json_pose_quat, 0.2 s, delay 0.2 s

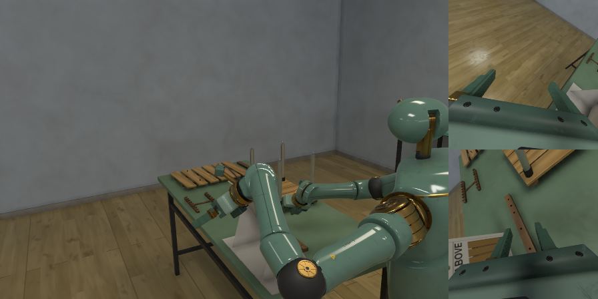R 673 -208 97, 65 -30 -70, -62 -74 -26, 48. L 549 412 360, 77 16 -62, 20 -98 -1, 110. Base. Camera -132 1108 828, 63 -72 -28, -76 -65 -4
{"right": {"position": [0.673, -0.208, 0.097], "rotation": [0.010, 0.849, -0.358, 0.389], "gripper": 0.048}, "left": {"position": [0.549, 0.412, 0.360], "rotation": [0.048, -0.895, -0.087, -0.436], "gripper": 0.110}, "base": [0.000, 0.000, 0.000]}

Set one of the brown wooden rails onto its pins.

{"right": {"position": [0.678, -0.180, 0.074], "rotation": [0.069, 0.895, -0.224, 0.380]}, "left": {"position": [0.549, 0.411, 0.360]}}
